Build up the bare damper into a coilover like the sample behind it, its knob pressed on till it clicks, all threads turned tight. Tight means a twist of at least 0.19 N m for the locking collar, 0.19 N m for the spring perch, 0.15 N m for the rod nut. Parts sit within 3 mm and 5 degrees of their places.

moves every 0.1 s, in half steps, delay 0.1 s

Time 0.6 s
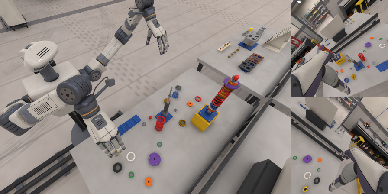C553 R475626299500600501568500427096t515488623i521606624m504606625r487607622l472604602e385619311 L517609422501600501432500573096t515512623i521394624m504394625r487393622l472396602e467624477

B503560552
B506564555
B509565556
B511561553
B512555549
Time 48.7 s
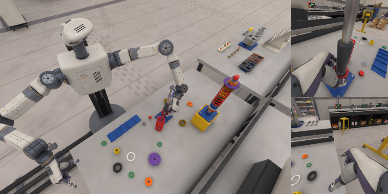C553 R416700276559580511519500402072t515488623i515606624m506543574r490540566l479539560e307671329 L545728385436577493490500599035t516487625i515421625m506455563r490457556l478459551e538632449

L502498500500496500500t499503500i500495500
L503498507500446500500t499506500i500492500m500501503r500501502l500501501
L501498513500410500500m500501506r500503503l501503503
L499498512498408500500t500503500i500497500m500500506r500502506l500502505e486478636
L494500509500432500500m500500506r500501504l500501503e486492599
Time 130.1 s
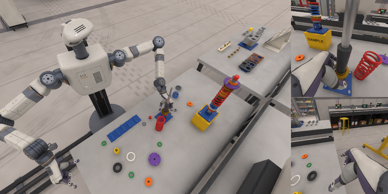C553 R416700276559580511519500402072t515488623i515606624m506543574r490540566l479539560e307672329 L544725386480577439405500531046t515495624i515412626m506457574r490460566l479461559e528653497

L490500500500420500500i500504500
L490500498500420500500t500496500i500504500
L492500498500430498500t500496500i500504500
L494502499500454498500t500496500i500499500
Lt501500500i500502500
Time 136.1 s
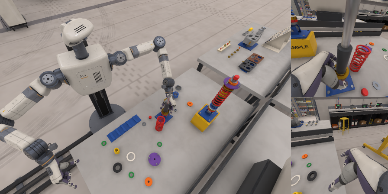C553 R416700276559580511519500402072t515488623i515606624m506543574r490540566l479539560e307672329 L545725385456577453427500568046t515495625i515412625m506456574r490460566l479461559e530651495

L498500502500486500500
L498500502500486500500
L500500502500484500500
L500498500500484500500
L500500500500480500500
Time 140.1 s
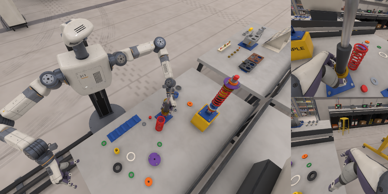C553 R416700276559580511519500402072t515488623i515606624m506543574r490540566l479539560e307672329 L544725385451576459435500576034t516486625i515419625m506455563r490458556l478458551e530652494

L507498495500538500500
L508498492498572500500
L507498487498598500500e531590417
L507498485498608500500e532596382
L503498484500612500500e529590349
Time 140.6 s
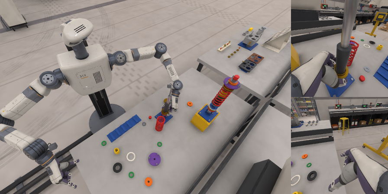C553 R416700276559580511519500402072t515488623i515606624m506543574r490540566l479539560e307672329 L545725385438576482473500596035t516487625i515419625m506455563r490458556l478458551e534663485

L501498484500612500500e522570327
L498498483500612500500e510540314
L496498483500612500500t498485498i501512499r500499499e496514313
L495496485500598500500t498493500i500506500r500499500
L495496487500576500500t499500500i500499500r500501500
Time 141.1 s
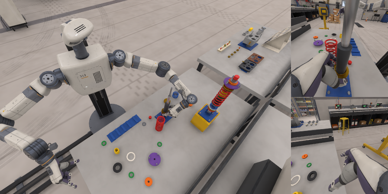C553 R416700276559580511519500402072t515488623i515606624m506543574r490540566l479539560e307672329 L545726385452577543567501574035t518488625i516420625m506455563r490458556l478458551e537677439

L496496491500550498500t500502500i500497500r500501500e492478426
L497496493500528498500t500503500i500495500e496478460
Lt499505500i500493500m500501503r500501502l500501501
Lt497505500m500501506r500501503l501503503
Lt497503499m500500507r500501507l500502505
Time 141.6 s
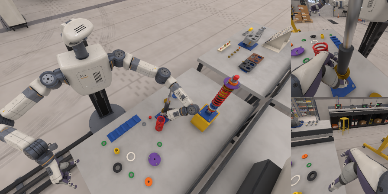C553 R416700276559580511519500402072t515488623i515606624m506543574r490540566l479539560e307672329 L544725384467577555586500551043t518493625i516415625m506455563r490459557l478459552e536675430

Lt498500499m500500506l500500504
Li499500500m500500505r500500504l500500503
Lt500499500m500501504r500500502
L502500502r500500502l500500502
Lr500500502l501500502
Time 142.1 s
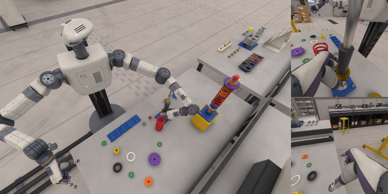C553 R416700276559580511519500402072t515488623i515606624m506543574r490540566l479539560e307672329 L544725384467577555586500551046t515495624i515412625m506456573r490460564l478461557e536675430

hold
hold
hold
Le503490497
hold
Le505480497
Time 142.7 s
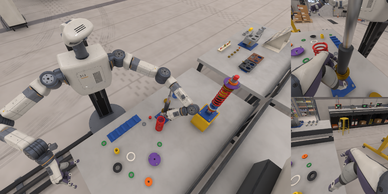C553 R416700276559580511519500402072t515488623i515606624m506543574r490540566l479539560e307672329 L545725384467577555586500551045t515495624i515412625m506457574r490460566l479461559e536673430

L502500502500488500500
L503498503500468500500
L507500506500438500500
L508502510500412500500e518494633
L508500512500396502500e511482664
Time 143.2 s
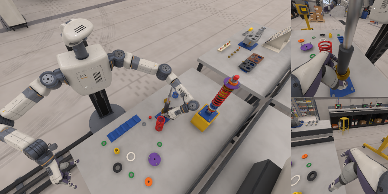C553 R416700275559580511519500402072t515488623i515606624m506543574r490540566l479539560e307672329 L545725384454577545569500572045t515495624i515412625m506457574r490460566l479461559e538672437

L505498513498388502500e500468678
L503498513498388500500
L501500515500388500500
L499500514500390500500
L497500514500394500500
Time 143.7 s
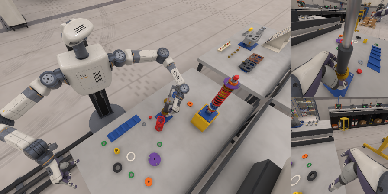C553 R416700276559580511519500402072t515488623i515606624m506543574r490540566l479539560e307672329 L545725385437577486477499597045t515495624i515412625m506457574r490460566l479461559e535661483

L495500511498410500500
L495498505498440500500
L496498501498468500500
L498500500500482500500
L500502502500484500500
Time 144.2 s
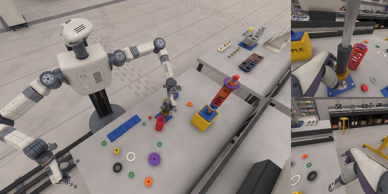C553 R416700276559580511519500402072t515488623i515606624m506543574r490540566l479539560e307672329 L545725385451576458435500576045t515495624i515412625m506457574r490460566l479461559e530654495

L500500502500484500500
L500500502500484500500
L500500502500484500500
L500502502500482500500
L498500502500482500500
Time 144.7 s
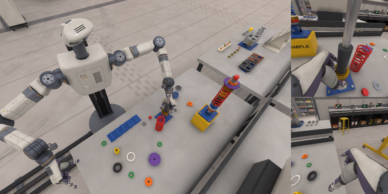C553 R416700276559580511519500402072t515488623i515606624m506543574r490540566l479539560e307672329 L545725386458577452425500566045t515495624i515412625m506457574r490460566l479461559e529651496

L498500502500484500500
L498498500500484500500
L498500500500484500500
L498500500500480500500
L497502503502470500500
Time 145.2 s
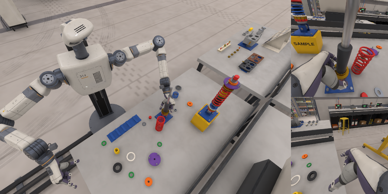C553 R416700276559580511519500402072t515488623i515606624m506543574r490540566l479539560e307672329 L545725386464577447418500557045t515495624i515412625m506457574r490460566l479461559e528651497

L497500503500462500500
L498498502498458500500
L498498500498458500500
L496500499500454500500t500495500i500505500
L492500500500438500500
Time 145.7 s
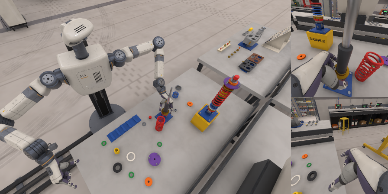C553 R416700276559580511519500402072t515488623i515606624m506543574r490540566l479539560e307672329 L545725386482576438404500528045t515495624i515412625m506457574r490460566l479461559e528653498

L490500500500422500500t500495500i500505500
L490500500500420500500t500495500i500505500
L490502498500430500500i500505500
L494502499502452500500t500501500i501500500
Lt501496500i501505500
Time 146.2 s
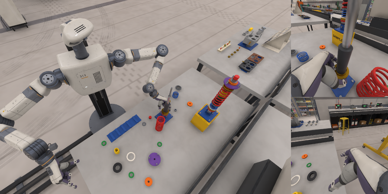C553 R416700275559580511519500402072t515488623i515606624m506543574r490540566l479539560e307672329 L544725386521576438405500468036t515489624i515418625m506457574r490460566l479461559e536663480

L500502502502506500500t501491499i501511499m500500497r500500497l500500498
L503500503500532500500t501486499i501515499
L508502502500558500500m500500497r500500497l501500497
L510502500500578500500t500485499i501516498m500500497r500500497
L510502500500584500500m500500497r500500497l501499498
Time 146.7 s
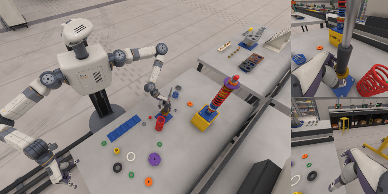C553 R416700276559580511519500402072t515488623i515606624m506543574r490540566l479539560e307672329 L544725386502576436400500497034t516488624i515420625m506457570r490460562l479461556e532657491

L508502500500570500500m500500497r500500497l500500498
L506502499500554500500m500500497r500500497l500500498
L504502499502544500500
L504502499502544502500m500500497r500499497l500499498
L502502498500542502500
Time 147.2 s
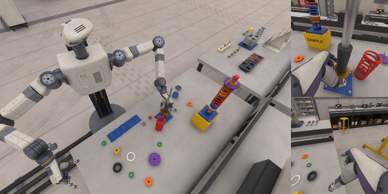C553 R416700276559580511519500402072t515488623i515606624m506543574r490540566l479539560e307672329 L545725386472577443410500544034t516487625i515419625m506457566r491460558l479460553e528652498

L502502498500534500500
L502502498500524500500t498485498m500499499r499499499l500499499
L500502498500518500500
L500502498500516500500
L502502498500516500500m500499499r500498499l500499499
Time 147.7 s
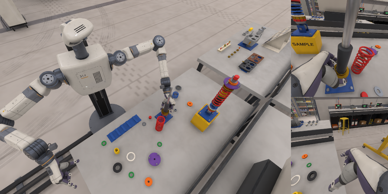C553 R416700276559580511519500402072t515488623i515606624m506543574r490540566l479539560e307672329 L545725386461576449421500561034t515487625i515419625m506456563r490459557l478459551e529650496

L502502498502516500500
L502502498500516500500
L502502498500516500500
L502502498500518500500
L500502498500518500500
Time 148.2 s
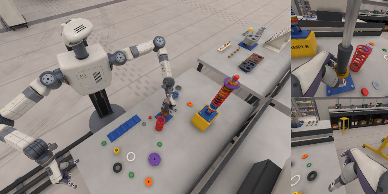C553 R416700276559580511519500402072t515488623i515606624m506543574r490540566l479539560e307672329 L545725386455576454429500570035t515487625i515420625m506455563r490457556l478458551e529651495

L500500498500518500500
L500500498500516500500
L500502498500516500500
L503502497500532500500
L504502493500566500500
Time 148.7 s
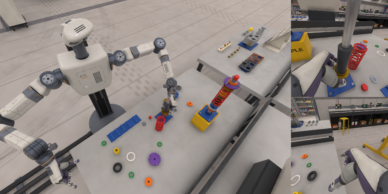C553 R416700276559580511519500402072t515488623i515606624m506543574r490540566l479539560e307672329 L545725385449577461439500579035t515487625i515420625m506455563r490457556l478458551e530654494

L505502489500596500500
L503502486498610500500
L501502486500612500500e536572354
L497500485500612500500e529556332
L495500485500612498500
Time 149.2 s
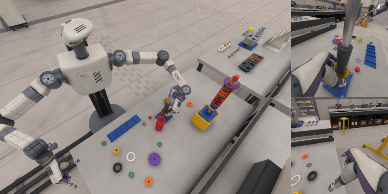C553 R416700276559580511519500402072t515488623i515606624m506543574r490540566l479539560e307672329 L545725385436576509514501599035t515487625i515420625m506455563r490457556l478458551e538668473

L493502486500612498500
L492500488502596498500
L495500493502556500500t497485498i502515498e492494404
L498500498502520500500
L500500500500504498500t497486499i501511499e505480489
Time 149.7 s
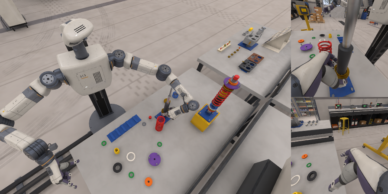C553 R416700275559580511519500402072t515488623i515606624m506543574r490540566l479539560e307672329 L545725384457576548575501566036t515489625i515421625m506455563r490457556l478458551e538674438

L498500498500518498500t499494500i500505500
L499500496500534500500t501501500i500499500
L499500496500518500500t501504500i500498500
L502500500500480500500t500505500i500496500
L507502508500438500500t499506500i500492500m500501504r500502504l500502503
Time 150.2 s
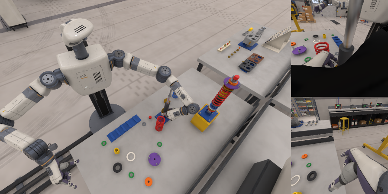C553 R416700275559580511519500402072t515488623i515606624m506543574r490540566l479539560e307672329 L545725383461577551580500560041t516493625i515418626m506455563r490457556l478458551e538672433

L510502512500408500500t499505500m500501506r500501504
L509500514500394500500t500501500m500500506r500502507l501502506
L505498513500388500500m500500506l500500504
L501498513500386500500t500498500m500500505r500500503l500500502
L501498515500386500500m500501504r500500502l500500502
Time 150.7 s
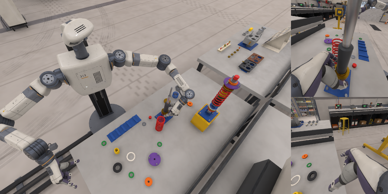C553 R416700276559580511519500402072t515488623i515606624m506543574r490540566l479539560e307672329 L545726385437577513519500598047t515496625i515412625m506456571r490459563l478460557e539670462

L499498514500390500500r500500502
L497502514500394500500
L496502509498416500500m500500501r500500502l501500501
L495498505498448500500
L498498502498474500500
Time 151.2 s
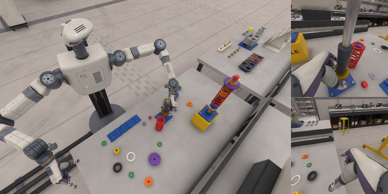C553 R416700276559580511519500402072t515488623i515606624m506543574r490540566l479539560e307672329 L545725385448577462441500581046t515495625i515412625m506457574r490459566l479460559e531655492

L500502502500482500500l500501501
L500502502500484500500
L498500502500484500500
L498500502500484500500
L500502502500484500500e496496507
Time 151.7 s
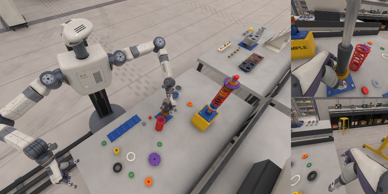C553 R416700276559580511519500402072t515488623i515606624m506543574r490540566l479539560e307672329 L545725386455577455430500571046t515495625i515412625m506457574r490459566l479461560e530653495

Re498494500 L502500502500484500500
L500500502500484500500
L498498502500484500500
L496500499500484500500
L498500500500484500500
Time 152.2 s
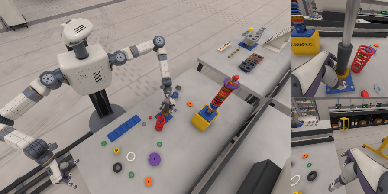C553 R416700276559580511519500402072t515488623i515606624m506543574r490540566l479539560e307671329 L545725386462577449420500560046t515495625i515412625m506457574r490459566l479461560e529651497

L498500502500482500500
L499500504500472500500
L498500502500462500500
L498498500500458500500
L496498499500456500500
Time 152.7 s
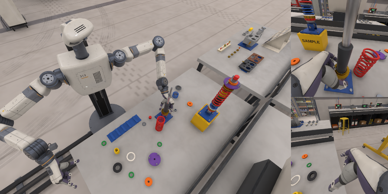C553 R416700276559580511519500402072t515488623i515606624m506543574r490540566l479539560e307671329 L545726386473577442409500542046t515495625i515412625m506457574r490459566l479461560e528652498

L496500501500454500500t500497500i500504500
L492500500498440500500i500505500
L490500500500424500500t500497500i500505500
L488500497500418500500t500497500i500505500
L490500498500428500500t500497500i500505500
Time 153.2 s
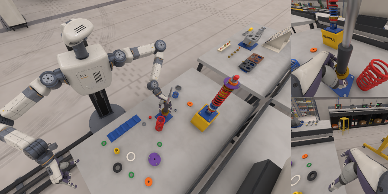C553 R416700276559580511519500402072t515488623i515606624m506543574r490540566l479539560e307671329 L544725386504576436400500493040t515492625i515417625m506457574r490459566l479461560e531657492

L494502501500450500500t500497500i500501500
L496502501t500497500i500499500
L500502502502504500500t500497500
L503502503502530500500t500497500i500506500m500500499r500500499
L508502502502554500500t500492499i500512499m500500497r500500497l501499498
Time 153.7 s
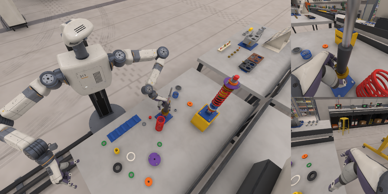C553 R416700276559580511519500402072t515488623i515606624m506543574r490540566l479539560e307671329 L544725386520576439405500469037t515489625i515416626m506457574r490459566l479461560e536664479

L510502500500574500500t500487498i501516498
L510502500500584500500t500487499i501513499m500500497r500500497l501500497
L508500502500574500500t501484498i502515498m500500497r500500497l500500497
L506500499500558500500t500484498m500500497r500500497
L504500499500548502500m500500497r500500497l500500498
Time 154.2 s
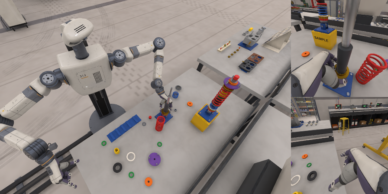C553 R416700276559580511519500402072t515488623i515606624m506543574r490540566l479539560e307671329 L545726386481577439405500530034t516488624i515420625m506457569r490459561l479461555e529653497

L504500499500544502500t499485498m500500497r500500497l500499498
L504500499500542500500
L502500498500534500500m500500497r500499497l500499498
L502500498500524500500
L502500500500518500500
